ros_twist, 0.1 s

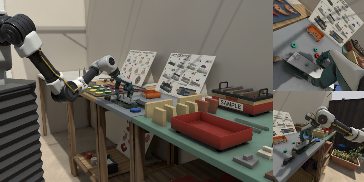R 565 -367 53, 0 0 -100, 79 -61 0, 51, tips 15 13 125, 24 78 126, 7 78 125, -10 43 57, -22 41 52. Base. Camera -783 -1009 386, 90 38 -20, 38 -92 -1

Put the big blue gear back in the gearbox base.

twist: {linear: {x: -0.013, y: -0.018, z: 0.130}, angular: {x: 0.01, y: 0.01, z: -0.09}}
gripper: {position: 0.058}
thumb: {thumb_x: 0.000, thumb_y: 0.000, thumb_z: 0.000}
index: {index_x: 0.000, index_y: 0.000, index_z: 0.000}
middle: {middle_x: 0.000, middle_y: 0.000, middle_z: 0.000}
ring: {ring_x: 0.001, ring_y: -0.016, ring_z: 0.048}
little: {little_x: 0.009, little_y: -0.010, little_z: 0.036}
cmd_vel: {linear: {x: 0.000, y: 0.000}, angular: {z: 0.00}}
